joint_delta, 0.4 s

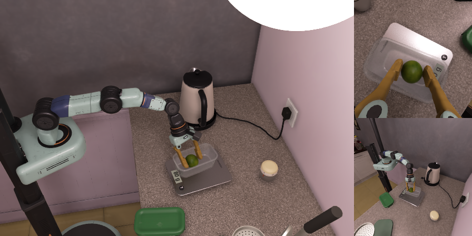R joints 28 72 42 -27 51 79, 449 -295 70, 10 -45 -89, -99 1 -12, 48. Torso joints 830. Camera -62 -942 1080, 41 59 -70, 82 -57 0

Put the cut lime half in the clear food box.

R503550460498490502497
